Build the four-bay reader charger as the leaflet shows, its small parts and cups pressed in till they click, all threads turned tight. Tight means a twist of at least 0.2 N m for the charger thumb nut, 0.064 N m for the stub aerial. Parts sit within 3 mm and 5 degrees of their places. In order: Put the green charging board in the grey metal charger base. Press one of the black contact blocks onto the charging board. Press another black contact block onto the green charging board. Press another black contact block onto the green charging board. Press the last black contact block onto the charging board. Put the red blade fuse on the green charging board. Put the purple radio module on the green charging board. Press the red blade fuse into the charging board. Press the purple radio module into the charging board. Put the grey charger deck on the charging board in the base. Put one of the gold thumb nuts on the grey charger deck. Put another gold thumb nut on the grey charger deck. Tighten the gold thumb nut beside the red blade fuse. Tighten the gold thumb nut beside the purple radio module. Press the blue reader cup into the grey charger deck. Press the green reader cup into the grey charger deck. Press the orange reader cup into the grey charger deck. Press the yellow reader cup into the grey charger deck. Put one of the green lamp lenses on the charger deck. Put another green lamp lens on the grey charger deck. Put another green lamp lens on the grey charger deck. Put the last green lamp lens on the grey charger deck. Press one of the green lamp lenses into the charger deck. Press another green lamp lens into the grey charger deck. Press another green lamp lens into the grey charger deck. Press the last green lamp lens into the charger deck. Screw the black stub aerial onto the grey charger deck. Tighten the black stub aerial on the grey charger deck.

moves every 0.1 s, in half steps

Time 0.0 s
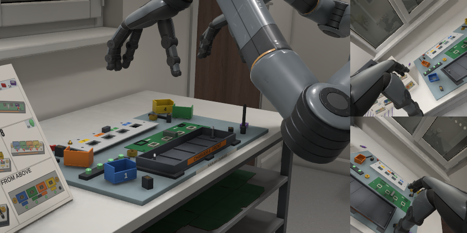C515 R529563621500600501413500549096t517487622i529606624m506607625r482607621e613541667 L486554516500600500588500452096t517513622i529394623m506393625r482393621e551559446

hold
B505500501
B518500503
B533500505
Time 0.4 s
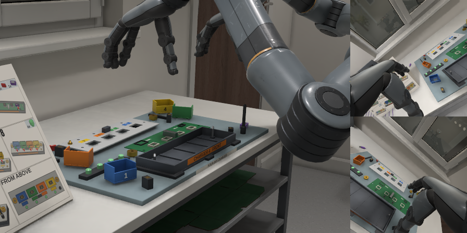C515 R526562622500600501413499549096t517487622i529606624m506607625r482607621e610541668 L482553517500600500588500452096t517513622i529394623m506393625r482393621e548559448

B539500507
B534500506
B520500504
hold
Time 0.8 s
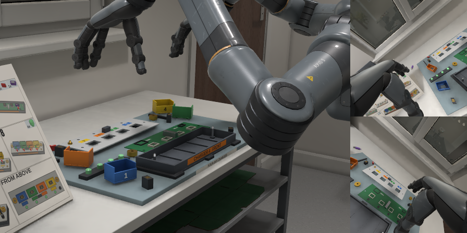C515 R511564628501600500412501547096t517487622i529606623m506607625r482607621e596541675 L469555522501600499588499453096t517513622i529394623m506393625r482393621e537559453

hold
hold
hold
hold
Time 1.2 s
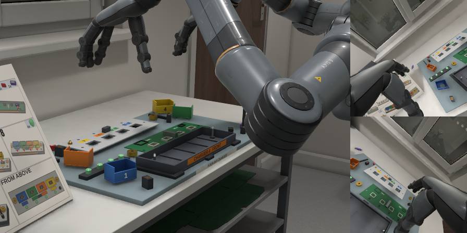C515 R513563627500600501412500547096t517487622i529606623m506607625r482607621e596541674 L471554521500600500588500453096t517513622i529394623m506393625r482393621e538559453

hold
hold
hold
hold
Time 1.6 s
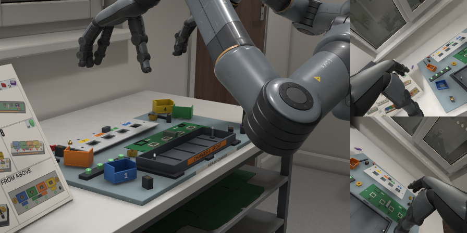C515 R513563627500600501412500547096t517487622i529606623m506607625r482607621e596541674 L471554521500600500588500453096t517513622i529394623m506393625r482393621e538559453

hold
R500506500 L500506500
R502518501e500518500 L502518501e500518500
R502530501e500534500 L500530500e497534501
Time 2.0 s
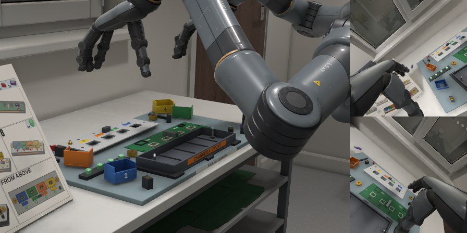C515 R513566627500600501412500547096t517487622i529606623m506607625r482607621e596543675 L472557522500600500588500453096t517513622i529394623m506393625r482393621e538561453

R500534500e498536499 L498534499e497536501
R498522499e498524499 L498522499e500524500
L502508501
hold
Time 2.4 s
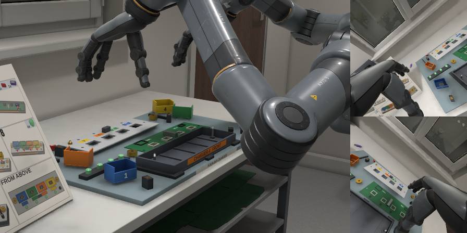C515 R513570627500600501412500548096t517487622i529606623m506607625r482607621e596548674 L471560522500600500588500453096t517513622i529394623m506393625r482393621e537566453

hold
R500502500
hold
hold
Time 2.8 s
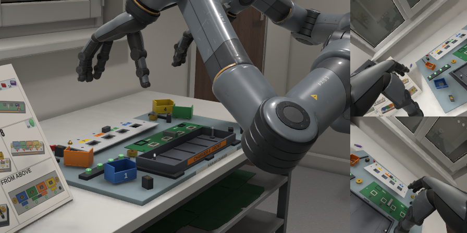C515 R513570627500600501412500547096t517487622i529606623m506607625r482607621e596548674 L471561522500600500588500453096t517513622i529394623m506393625r482393621e538566453

R501500498497500501500
R500502494493502502500
R500504487487504501500e504500501
R503506482480508501500e509502505
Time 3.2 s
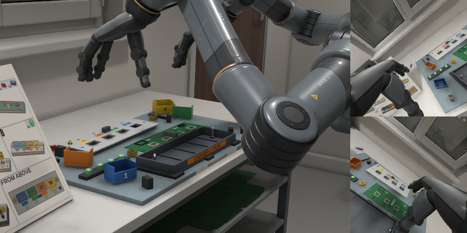C515 R513571624499600493413502549096t517487622i529606623m506607625r482607621e596549675 L471561522500600500588500453096t517513622i529394623m506393625r482393621e538566453

R505506476473510503500e509506504
R505506470467512503500e511508504
R504504465461514502500e515508506
R506500462455518500500e517510506
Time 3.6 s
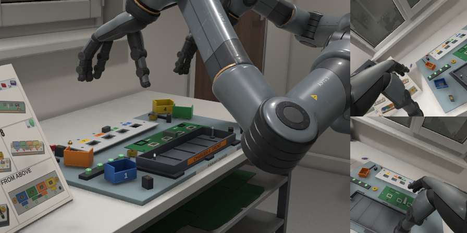C515 R514572616495594468418515556096t517487622i529606623m506607625r482607621e599550676 L471561522500600500588500453096t517513622i529394623m506393625r482393621e537566453

R507496458449522498500e517512506
R509492454443526498500e518514504
R509486454436528493500e523516507
R509478454431532489500e525514507
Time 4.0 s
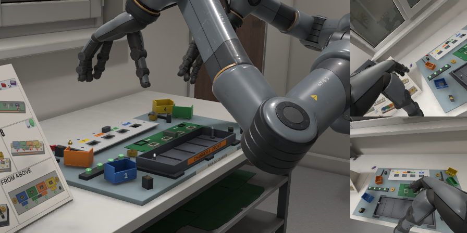C515 R515568605487571431431544558096t517487622i529606623m506607625r482607621e603553677 L471560522500600500588500453096t517513622i529394623m506393625r482393621e537566453

R507470458427538483500e523510507
R508462462420542479500e528514506
R505456470416544473500e531514508
R501450481410546466500e532516506 L500500500
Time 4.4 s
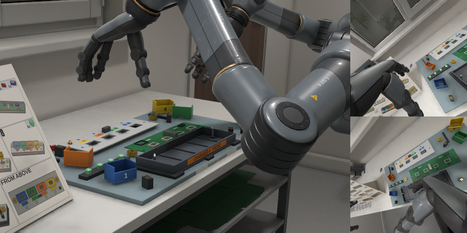C515 R516558596468524408459584536096t517487622i529606623m506607625r482607621e609555678 L471561522500600500588500453096t517513622i529394623m506393625r482393621e537566453

R496446492407548458500e534514506
R492440504402548453500e531516503
R487438517396548446500e535514504
R484436530390546439500e532516501
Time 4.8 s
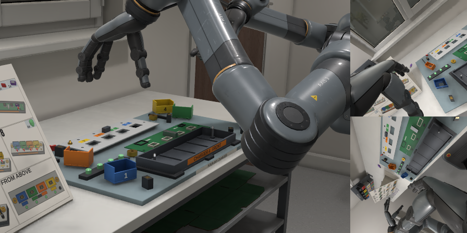C515 R512543599435476428498596471096t517487622i529606623m506607625r482607621e616558679 L471561522500600500588500453096t517513622i529394623m506393625r482393621e537566453

R479434545383544435500e532516501
R473434560378540433500e530512500
R467440571377536435500e524516498
R464446578381530440500e518514498
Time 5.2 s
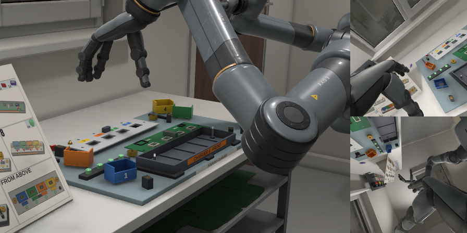C515 R505529614406474480512529405096t517487622i529606623m506607625r482607621e622561679 L471561522500600500588500453096t517513622i529394623m506393625r482393621e537566453

R463458580389526448500e511514498
R460470583394524452500e503514497
R461486581402522454500
R463504576408520455500
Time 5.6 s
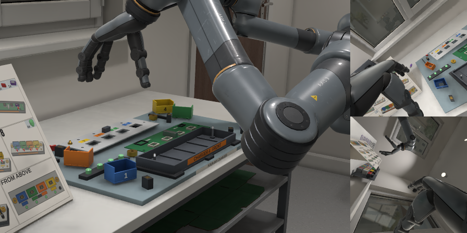C515 R496525633400507506491452413096t517487622i529606623m506607625r482607621e623563679 L471561522500600500588500453096t517513622i529394623m506393625r482393621e537566453

R466520568414518455500
R468538556421516453500e495514496
R472554545427514451500e493514495
R479570533432514447500e493514495
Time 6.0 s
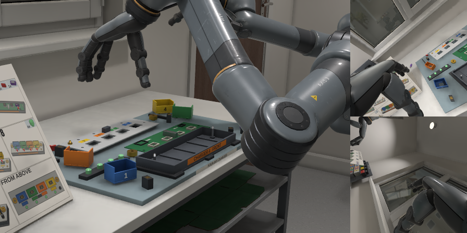C515 R490536645411546502458421456096t517487622i529606623m506607625r482607621e622565678 L471561522500600500588500453096t517513622i529394623m506393625r482393621e537566453

R488582526440514443500e495512496
R500592517450514440500e497508497
R511596511460514440500e498502499
R523592507477514442500e497494501
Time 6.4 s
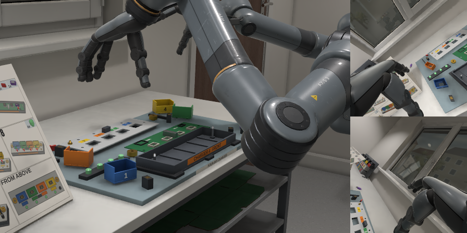C515 R492558649439578488422438490096t517487622i529606623m506607625r482607621e622566678 L471561522500600500588500453096t517513622i529394623m506393625r482393621e537566453

R533582508491512445500e501492503
R539572510499508451500e501490503
R543562512504506456500e503488503
R544552514508506460500e502484505
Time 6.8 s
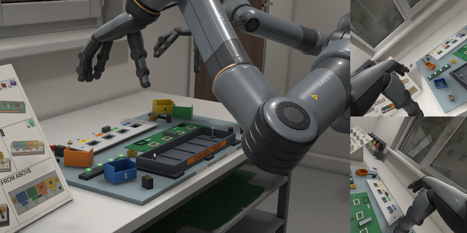C515 R502574651470595490405469496096t517487622i529606623m506607625r482607621e623565678 L471561522500600500588500453096t517513622i529394623m506393625r482393621e538566453

R543544516509504465500e505490504
R539536515509502469500e501492503
R536528513510502474500e501490503
R532520512508500478500e501492503
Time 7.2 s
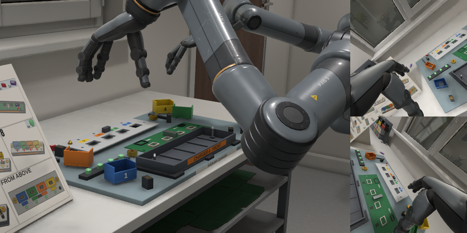C515 R511582654491600497400491497096t517487622i529606623m506607625r482607621e623563679 L471561522500600500588500453096t517513622i529394623m506393625r482393621e537566453

R526516510506500483500e502496501
R519510507505500487500
R513506505504500491500
hold
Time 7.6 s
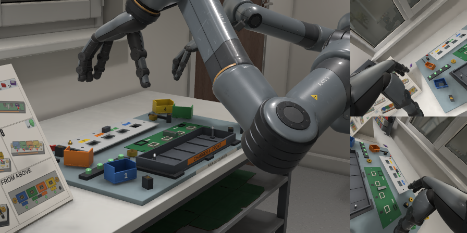C515 R516584656500600500400500497096t517487622i529606623m506607625r482607621e624561679 L471561522500600500588500453096t517513622i529394623m506393625r482393621e538566453

hold
R500500500
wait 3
Lr501507501
Lr503532498
Lr505560475
Lr504555450
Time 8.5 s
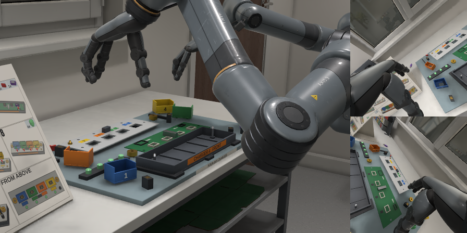C515 R516584656500600500400500497096t517487622i529606623m506607625r482607621e624561679 L471561522500600500588500453096t517513622i529394623m506393625r485431616e537566453

Lr502529455
hold
Lr500501493
Lr500500495
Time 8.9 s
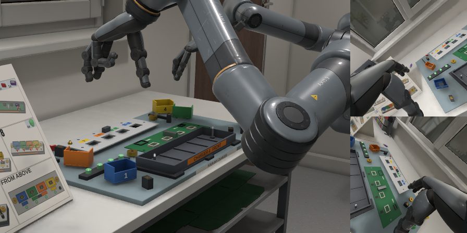C515 R516584656500600500400500497096t517487622i529606623m506607625r482607621e624561679 L471561522500600500588500453096t517513622i529394623m506393625r487461571e537566453

R502500501t500505501i500496501m500495500r500495500 Lt500495501i500504501m500505500r500499496
R504500500500498500500t500510502i499490501m500489500r501490500 L502500505500498500500t500490502i499510501m500511500
R508500501500494500500t500510501i499488501m500488500r501488500 L504500518500492500500t500486502i499511501m500512500
R514500503500490500500t500512500i499488500m500488500r501488500 L509500538500484500500t500489501i499512500m500512500
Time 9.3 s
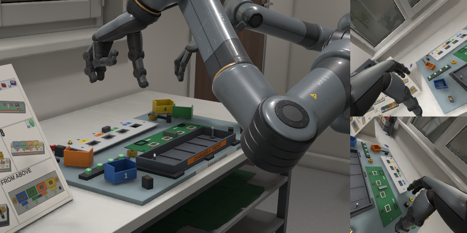C515 R516584656500600500400500495084t517496624i528596625m506597625r483597621e625561680 L472561523501600500590499456084t517504623i528404625m506403625r487460567e537565453

R522500504500484500500t500511500i499489500m500488500r501488500 L514500559500478500500t500493500i499511500m500512500
R529500507500478500500t500512500i499489500m500488500r501488500 L519500575500472500500i499511500m500512500
R533498508500474500500t500514500i499489500m500488500r501488500 L520502584500466500500t500496498i499511500m500512500
R536500507500474500500t500512500i499489500m500488500r501488500 L519510586500464500500t500491500i499511500m500512500e444440541
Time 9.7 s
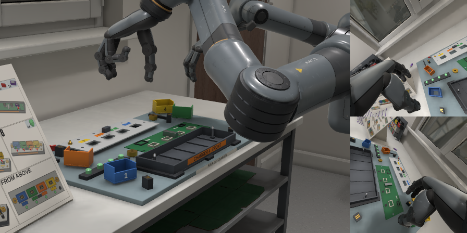C515 R522584657500600500402500479054t517511624i527581625m506582625r484581621e631559680 L475561539501600499597499475061t517496624i527418625m506418625r487460567e529553456

R534500506500474500500t500510500i499488500m500488500r501488500 L519522586502464501500t500489500i499512500m500512500e436474562
R532500506500474500500t500509500i500495500m500495500r500495500 L519536586502462501500t500489500i499512500m500512500
R534500506500474500500t500507500i499494500m500495500r500495500 L519546591503464499500t500490500i499506500m500505500e433508592
R534502506500474500500t500503500m500496500 L519550591501464498500t500490500i500505500m500505500e441494589
